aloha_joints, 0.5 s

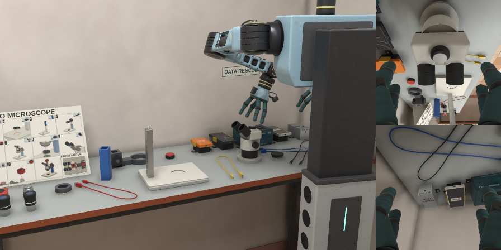R joints 2 1 -7 121 -2 -98 -84, 472 -201 217, 42 0 -91, 0 100 0, 112, tips 19 -66 131, 19 66 131, -19 66 131, -19 -66 131. L joints 84 18 -110 93 81 -94 87, 413 121 200, -7 42 -90, -99 -16 0, 112, tips 19 66 131, 19 -66 131, -19 -66 131, -19 66 131. Torso joints 842. Base. Camera -1211 694 607, 95 -17 -25, -18 -98 -1
[1.472, 0.321, -1.920, 1.629, 1.421, -1.638, 1.518, 1.00, 0.019, 0.066, 0.131, 0.019, -0.066, 0.131, -0.019, -0.066, 0.131, -0.019, 0.066, 0.131, 0.031, 0.010, -0.121, 2.113, -0.040, -1.704, -1.463, 1.00, 0.019, -0.066, 0.131, 0.019, 0.066, 0.131, -0.019, 0.066, 0.131, -0.019, -0.066, 0.131, 0.842, 0.000, 0.000, 0.000]

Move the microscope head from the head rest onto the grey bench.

[1.351, 0.262, -1.999, 1.532, 1.284, -1.516, 1.443, 1.00, 0.019, 0.066, 0.131, 0.019, -0.066, 0.131, -0.019, -0.066, 0.131, -0.019, 0.066, 0.131, 0.030, 0.010, -0.121, 2.113, -0.040, -1.703, -1.463, 1.00, 0.019, -0.066, 0.131, 0.019, 0.066, 0.131, -0.019, 0.066, 0.131, -0.019, -0.066, 0.131, 0.842, 0.000, 0.000, 0.000]
